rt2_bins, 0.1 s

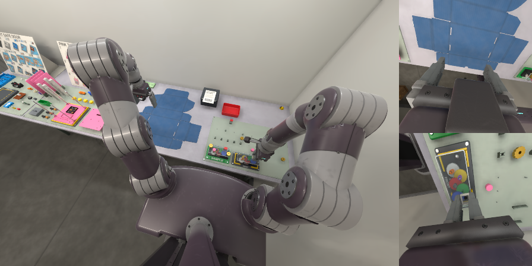R 316 -216 66, -1 0 -100, 100 0 -1, 19. L 417 417 212, 0 0 -100, 0 -100 0, 94. Base. Camera 6 17 753, 48 12 -87, 24 -97 0

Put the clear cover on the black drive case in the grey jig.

0 128 128 128 128 128 129 254 128 128 128 128 128 128 0 128 128 128
